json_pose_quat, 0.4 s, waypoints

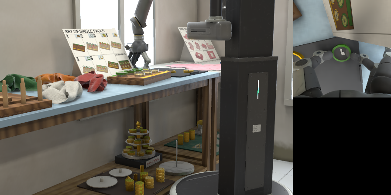R 667 156 21, -4 -1 -100, 98 19 -4, 49, tips 0 -39 161, 30 124 158, 0 34 160, -30 124 158. Base. Camera -1518 1248 277, 87 -45 -17, -46 -89 -1
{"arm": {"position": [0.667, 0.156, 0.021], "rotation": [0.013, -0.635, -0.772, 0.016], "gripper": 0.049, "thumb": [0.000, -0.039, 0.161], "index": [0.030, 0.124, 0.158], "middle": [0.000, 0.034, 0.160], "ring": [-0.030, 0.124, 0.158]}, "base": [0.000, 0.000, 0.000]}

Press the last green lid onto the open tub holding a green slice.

{"arm": {"position": [0.666, 0.156, 0.030], "rotation": [0.014, -0.635, -0.772, 0.017], "gripper": 0.035, "thumb": [0.000, -0.035, 0.161], "index": [0.030, 0.111, 0.168], "middle": [0.000, 0.026, 0.158], "ring": [-0.030, 0.111, 0.168]}}
